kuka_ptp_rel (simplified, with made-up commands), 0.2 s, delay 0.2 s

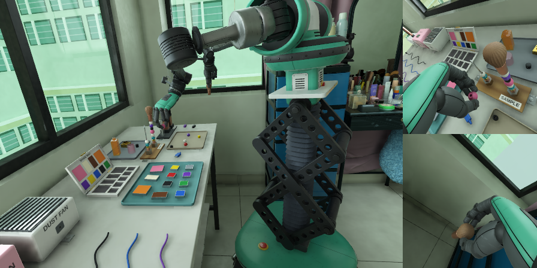R joints 96 35 -104 86 57 -92 114, 576 -223 207, 0 -2 -100, 50 -86 2, 26, tips 14 25 124, 23 66 126, 6 66 125, -10 43 56, -22 42 51. L joints 80 53 -100 106 -133 100 -37, 465 303 125, 10 2 -99, -12 -99 -3, 12, tips 15 -34 125, 24 -59 125, 6 -61 126, -10 -41 56, -22 -42 51. Torso joints 302. Base. Camera -242 971 414, 57 -75 -34, -81 -58 -8

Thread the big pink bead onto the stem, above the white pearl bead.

R: PTP_REL {A1 0.03, A2 0.00, A3 0.00, A4 0.09, A5 0.00, A6 -0.08, A7 0.07}
R: GRIP(11.7)
L: PTP_REL {A1 1.25, A2 2.64, A3 0.36, A4 -1.83, A5 -0.80, A6 -4.56, A7 -7.37}
L: GRIP(0.0)
